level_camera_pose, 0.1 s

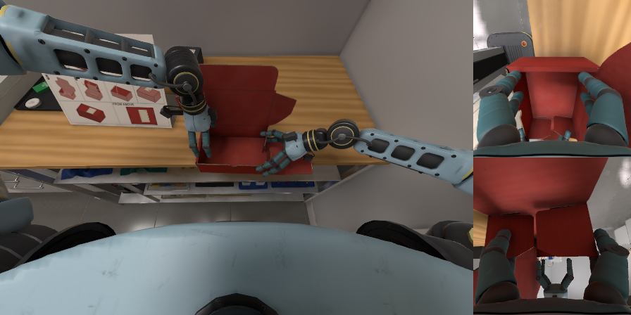R 93 460 254, -76 64 11, -17 -4 -98, 112, tips 19 -69 130, 19 69 129, -19 69 129, -19 -69 130. L -99 415 283, 1 100 0, 4 0 100, 86, tips 17 47 133, 19 -54 133, -19 -56 131, -19 56 131. Base. Head 0 63. Camera 1358, 0 89 46, 100 0 0
R523615314424564511483496402112t500500500i500500500m500500500r500500500 L475604321501600500504500600086t500500500i500500500m500500500r500500500 B500500500 E500500

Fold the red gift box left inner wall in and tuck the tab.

R523616314424564509483493402112t499502500m500496502r500498499 L475603321502600500504500600094t501508498i500499499
